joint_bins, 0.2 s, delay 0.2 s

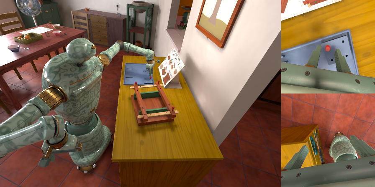R joints 154 88 -113 120 -132 144 -143, 387 -425 230, 0 0 -100, -86 -51 0, 110. L joints 67 99 -61 91 122 -82 11, 429 610 86, 20 -2 -98, -10 -100 0, 36. Torso joints 189. Base. Camera 755 -593 851, -25 73 -64, 92 38 6

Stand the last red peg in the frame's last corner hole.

128 128 128 128 128 128 128 255 125 126 124 127 125 136 125 83 128 128 128 128
